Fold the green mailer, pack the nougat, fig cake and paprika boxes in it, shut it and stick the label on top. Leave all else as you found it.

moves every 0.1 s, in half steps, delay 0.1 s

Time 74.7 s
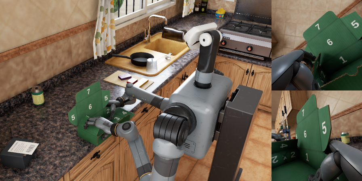C530 R463732580465552422411456510051t518515620i527583625m506583625r484583621e570703565 L459720531447580530572560466084t517503623i528400624m506404625r483407621e530713426

Li499508501r500501500
Li500506501r500501500
Ri500497499 Lt501493501m500501500
Lt501492501i500505501r500501500
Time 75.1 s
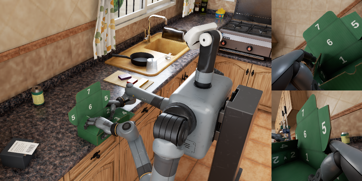C530 R463732580465552422411456510051t518515620i527583625m506583625r484583621e570703565 L459720531447580530572560466081t517502623i528403625m506405625r483408621e530713426

L495504507495502493500t501493501i500504501m500501500
L495508517488508482500t500495500
L496510523483510475500t500497500i500503500e471500526
L495512524480508473500t502498500i500501500m500499500e451496530
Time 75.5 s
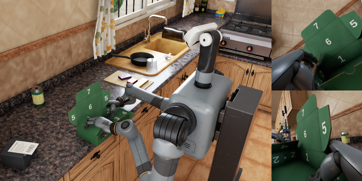C530 R463732580466553422411456510051t517515620i527583624m506583625r484583621e569703565 L460721533457587526577550460077t516500623i528406625m506405625r483409621e527713429

R505532495 L494514522478506472500t501498500e448496535
L494516522478504470500t501499501e451494540
L495512517483504477500i500499500e460492535
L496508511489502488500e479496516
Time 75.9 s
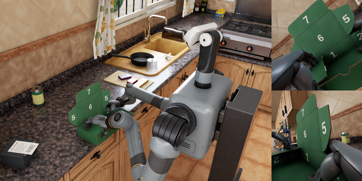C530 R463732580466553422411456510051t518515620i527583624m506583625r484583621e569703565 L460723536474595516582531452080t516501623i528405625m506404624r483409621e517712436

L497508507t501498500
Ri500497501 Lt501495500i500501500
Lt501493500i500502500m500503500
Lt501494501
